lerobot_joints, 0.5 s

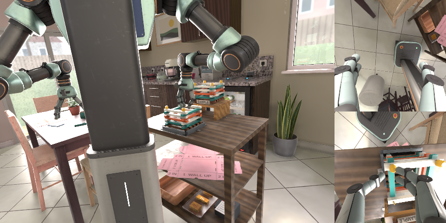R joints -35 37 137 31 -88 -13, 263 -288 160, 10 7 -99, 77 63 12, 23, tips 0 -20 146, 12 20 147, -12 19 146. L joints -29 35 138 31 -102 116, 260 300 181, 0 0 -100, 0 -100 0, 126, tips 0 75 145, 12 -74 147, -12 -74 147. Torso joints 890. Base. Camera -673 -115 385, 96 -7 -26, -10 -99 -9
{"right_j1.pos": -34.6, "right_j2.pos": 36.9, "right_j3.pos": 136.6, "right_j4.pos": 30.8, "right_j5.pos": -88.3, "right_j6.pos": -13.3, "right_grip.pos": 18, "right_thumb_x.pos": 0.0, "right_thumb_y.pos": -20.2, "right_thumb_z.pos": 145.6, "right_index_x.pos": 11.5, "right_index_y.pos": 19.5, "right_index_z.pos": 147.2, "right_middle_x.pos": -11.5, "right_middle_y.pos": 19.4, "right_middle_z.pos": 146.5, "left_j1.pos": -28.5, "left_j2.pos": 35.0, "left_j3.pos": 137.7, "left_j4.pos": 31.1, "left_j5.pos": -102.3, "left_j6.pos": 115.9, "left_grip.pos": 100, "left_thumb_x.pos": 0.0, "left_thumb_y.pos": 75.1, "left_thumb_z.pos": 145.4, "left_index_x.pos": 11.5, "left_index_y.pos": -74.1, "left_index_z.pos": 146.5, "left_middle_x.pos": -11.5, "left_middle_y.pos": -74.1, "left_middle_z.pos": 146.5, "t1.pos": 889.5, "forward.pos": 0.0, "left.pos": 0.0, "turn_left.pos": 0.0}

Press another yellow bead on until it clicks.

{"right_j1.pos": -44.4, "right_j2.pos": 52.6, "right_j3.pos": 135.9, "right_j4.pos": 35.9, "right_j5.pos": -67.3, "right_j6.pos": -3.9, "right_grip.pos": 18, "right_thumb_x.pos": 0.0, "right_thumb_y.pos": -19.9, "right_thumb_z.pos": 145.5, "right_index_x.pos": 11.5, "right_index_y.pos": 19.5, "right_index_z.pos": 147.1, "right_middle_x.pos": -11.5, "right_middle_y.pos": 19.7, "right_middle_z.pos": 146.4, "left_j1.pos": -28.5, "left_j2.pos": 35.0, "left_j3.pos": 137.7, "left_j4.pos": 31.0, "left_j5.pos": -102.3, "left_j6.pos": 115.8, "left_grip.pos": 100, "left_thumb_x.pos": 0.0, "left_thumb_y.pos": 75.2, "left_thumb_z.pos": 145.4, "left_index_x.pos": 11.5, "left_index_y.pos": -74.1, "left_index_z.pos": 146.5, "left_middle_x.pos": -11.5, "left_middle_y.pos": -74.1, "left_middle_z.pos": 146.5, "t1.pos": 889.4, "forward.pos": 0.0, "left.pos": 0.0, "turn_left.pos": 0.0}
